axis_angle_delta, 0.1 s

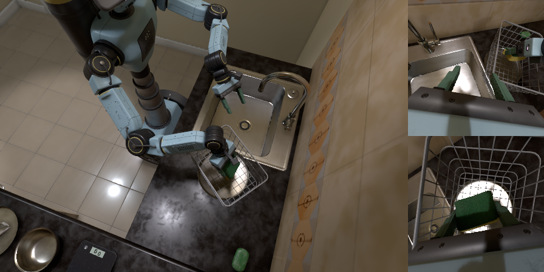R 608 -363 942, 40 -11 -91, -29 -96 -1, 79. L 557 -127 1039, 60 -37 -71, -52 -85 0, 70. Camera 605 -670 1905, -14 38 -91, 94 34 0

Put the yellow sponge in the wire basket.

right position: 0.5 -0.1 -5.1; rotation: 0.12 -0.94 0.32 0.2; gripper: 7.7
left position: 0.0 0.0 0.0
